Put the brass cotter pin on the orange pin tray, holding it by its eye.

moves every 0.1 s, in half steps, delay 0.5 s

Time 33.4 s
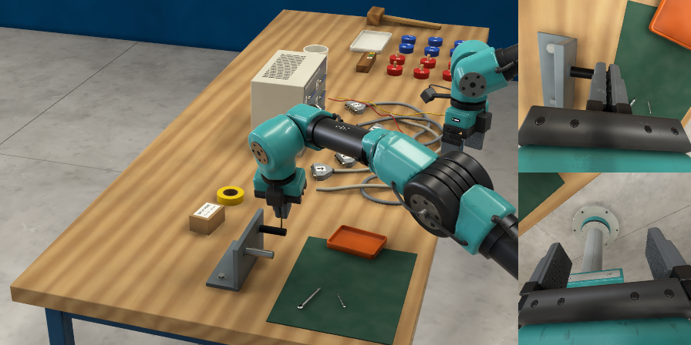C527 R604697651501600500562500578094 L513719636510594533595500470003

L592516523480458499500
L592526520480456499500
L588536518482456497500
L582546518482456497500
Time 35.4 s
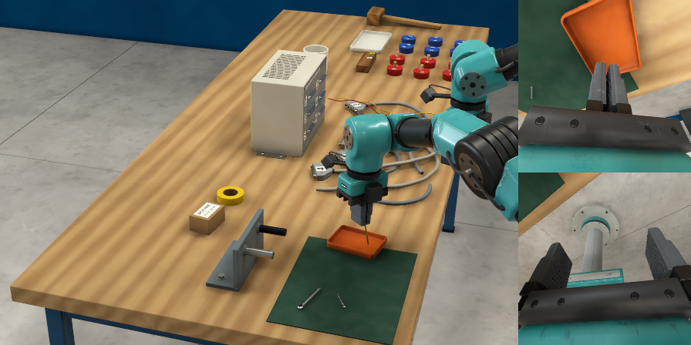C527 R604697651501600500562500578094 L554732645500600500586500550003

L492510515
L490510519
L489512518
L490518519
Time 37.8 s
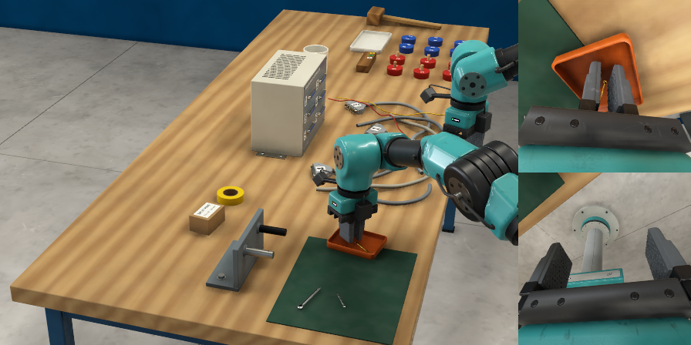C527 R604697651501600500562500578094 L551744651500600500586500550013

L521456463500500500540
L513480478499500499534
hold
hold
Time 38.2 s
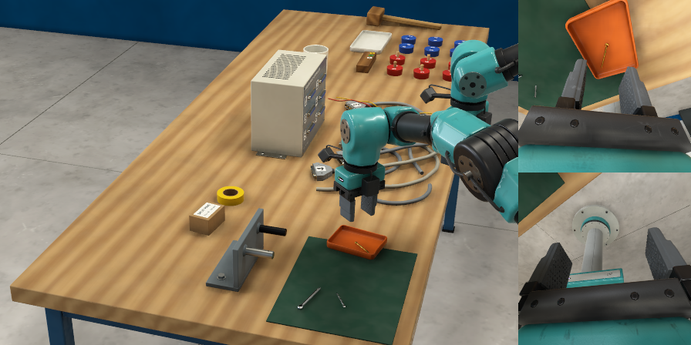C527 R604697651501600500562500578094 L553727646500600500586500550047

hold
L500500500
hold
hold
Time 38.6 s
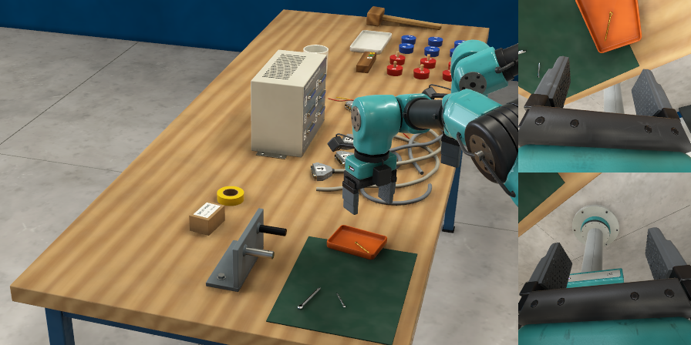C527 R604697651501600500562500578094 L557719639500600500586500550083

hold
hold
hold
hold
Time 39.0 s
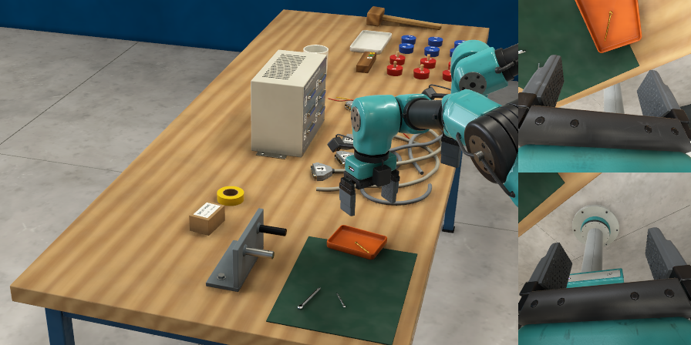C527 R604697651501600500562500578094 L557719639500600500586500550094

hold
hold
hold
hold
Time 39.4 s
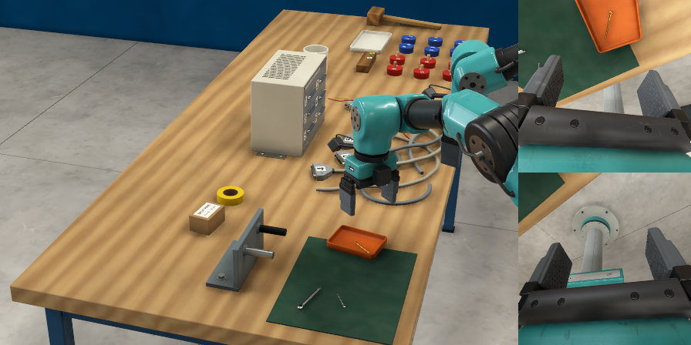C527 R604697651501600500562500578094 L557719639500600500586500550094

done
